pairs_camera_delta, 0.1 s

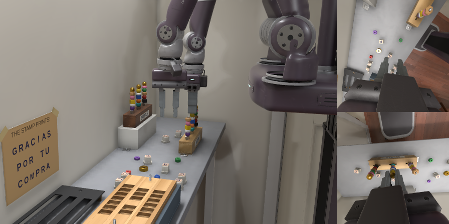R 81 -10 1328, -1 97 23, -14 23 -96, 15. L 1 0 1122, -2 97 24, 100 1 1, 26. Base. Camera 424, 2 -97 -23

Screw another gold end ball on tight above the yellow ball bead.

R: position x=+0 y=+1 z=+0 rotation rx=-0.4 ry=+21.8 rz=+5.6 grip=-14 | base forward=+0 left=+0 turn_left=+0.0
